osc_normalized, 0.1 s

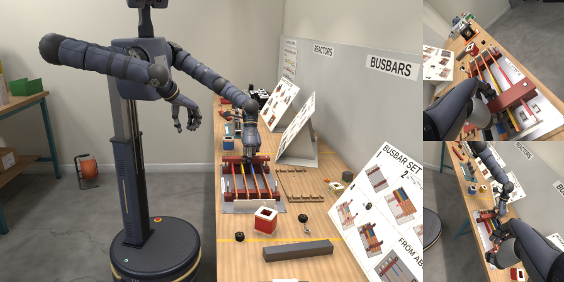R 371 -371 1122, 1 0 -100, 54 84 0, 25, tips 15 27 125, 21 67 125, 4 67 125, -13 67 121, -28 69 109. L 553 -139 923, -6 9 -99, -27 96 10, 25, tips 16 -25 124, 23 -65 126, 6 -65 125, -10 -43 56, -22 -42 51. Base. Camera 765 -1333 1464, -27 89 -36, 96 29 -1

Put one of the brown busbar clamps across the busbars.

[0.000, 0.000, 0.000, 0.000, 0.000, 0.000, 0.47, 0.000, 0.000, 0.000, 0.000, 0.000, 0.000, 0.000, 0.000, 0.000, 0.000, 0.000, 0.000, 0.000, 0.000, 0.000, 0.003, 0.000, -0.006, 0.000, 0.000, 0.000, 0.78, 0.000, 0.000, 0.000, 0.000, 0.000, 0.000, 0.000, 0.000, 0.000, 0.000, 0.000, 0.000, 0.000, 0.000, 0.000, 0.000, 0.000, 0.000]
